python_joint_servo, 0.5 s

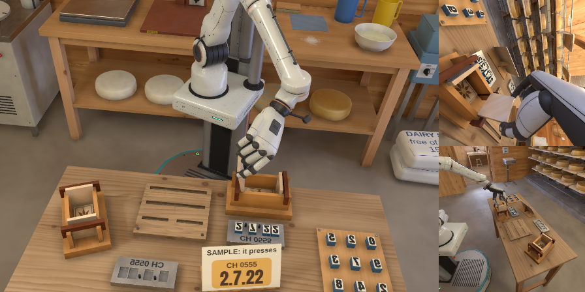R joints -57 16 109 -81 68 41, 506 340 179, 24 -56 -79, 93 37 1, 48, tips 21 19 177, 21 113 178, 9 64 90, -14 60 80, -31 60 72. Torso joints 521. Base. Camera 1403 645 1074, -69 -30 -66, -44 90 6
arm.servo_j([-1.001, 0.280, 1.895, -1.412, 1.185, 0.711])
arm.gripper.move(0.048)
arm.move_thumb(0.021, 0.019, 0.177)
arm.move_index(0.021, 0.113, 0.178)
arm.move_middle(0.009, 0.064, 0.090)
arm.move_ring(-0.014, 0.060, 0.080)
arm.move_little(-0.031, 0.060, 0.072)
torso.move(0.521)
base.move(0.000, 0.000, 0.000)

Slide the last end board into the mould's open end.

arm.servo_j([-1.068, 0.371, 1.829, -1.517, 1.347, 0.651])
arm.gripper.move(0.033)
arm.move_thumb(0.024, 0.059, 0.168)
arm.move_index(0.025, 0.075, 0.170)
arm.move_ring(-0.014, 0.061, 0.080)
